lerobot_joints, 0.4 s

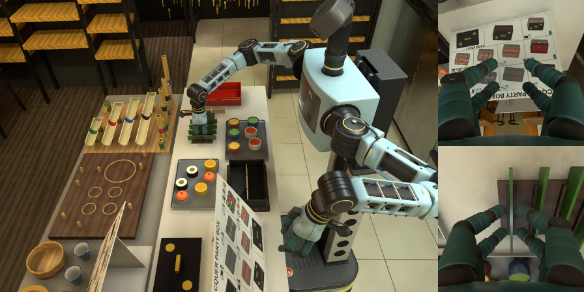R joints 63 55 -82 92 -105 76 -45, 484 -289 844, 0 0 -100, -14 -99 0, 12, tips 18 -14 131, 19 14 131, -19 16 131, -19 -14 131. L joints 91 124 -69 122 -72 90 71, 298 480 1121, 32 -12 -94, 35 94 0, 34, tips 19 25 131, 19 -25 131, -19 -25 131, -19 25 131. Torso joints 730. Base. Camera 490 948 1898, -5 -73 -68, -99 11 -5
{"right_j1.pos": 63.5, "right_j2.pos": 55.3, "right_j3.pos": -81.9, "right_j4.pos": 91.6, "right_j5.pos": -105.4, "right_j6.pos": 76.4, "right_j7.pos": -44.8, "right_grip.pos": 11, "right_thumb_x.pos": 18.4, "right_thumb_y.pos": -14.0, "right_thumb_z.pos": 131.0, "right_index_x.pos": 18.6, "right_index_y.pos": 14.0, "right_index_z.pos": 131.3, "right_middle_x.pos": -18.6, "right_middle_y.pos": 15.8, "right_middle_z.pos": 130.9, "right_ring_x.pos": -18.6, "right_ring_y.pos": -13.7, "right_ring_z.pos": 131.4, "left_j1.pos": 91.1, "left_j2.pos": 124.0, "left_j3.pos": -69.2, "left_j4.pos": 122.2, "left_j5.pos": -71.7, "left_j6.pos": 89.5, "left_j7.pos": 70.9, "left_grip.pos": 30, "left_thumb_x.pos": 18.6, "left_thumb_y.pos": 24.7, "left_thumb_z.pos": 131.0, "left_index_x.pos": 18.6, "left_index_y.pos": -25.0, "left_index_z.pos": 131.1, "left_middle_x.pos": -18.6, "left_middle_y.pos": -25.0, "left_middle_z.pos": 131.1, "left_ring_x.pos": -18.6, "left_ring_y.pos": 25.0, "left_ring_z.pos": 131.1, "t1.pos": 730.3, "forward.pos": 0.0, "left.pos": 0.0, "turn_left.pos": 0.0}

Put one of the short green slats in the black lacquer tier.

{"right_j1.pos": 62.3, "right_j2.pos": 54.7, "right_j3.pos": -82.4, "right_j4.pos": 90.6, "right_j5.pos": -106.2, "right_j6.pos": 74.8, "right_j7.pos": -44.9, "right_grip.pos": 0, "right_thumb_x.pos": 18.4, "right_thumb_y.pos": -5.8, "right_thumb_z.pos": 131.0, "right_index_x.pos": 18.6, "right_index_y.pos": 4.4, "right_index_z.pos": 131.4, "right_middle_x.pos": -18.6, "right_middle_y.pos": 8.1, "right_middle_z.pos": 130.9, "right_ring_x.pos": -18.6, "right_ring_y.pos": -4.1, "right_ring_z.pos": 131.5, "left_j1.pos": 91.1, "left_j2.pos": 124.0, "left_j3.pos": -69.2, "left_j4.pos": 122.2, "left_j5.pos": -71.7, "left_j6.pos": 89.5, "left_j7.pos": 70.8, "left_grip.pos": 30, "left_thumb_x.pos": 18.6, "left_thumb_y.pos": 24.6, "left_thumb_z.pos": 130.8, "left_index_x.pos": 18.6, "left_index_y.pos": -24.9, "left_index_z.pos": 131.2, "left_middle_x.pos": -18.6, "left_middle_y.pos": -24.9, "left_middle_z.pos": 131.2, "left_ring_x.pos": -18.6, "left_ring_y.pos": 24.9, "left_ring_z.pos": 131.2, "t1.pos": 730.3, "forward.pos": -0.1, "left.pos": 0.0, "turn_left.pos": 0.0}
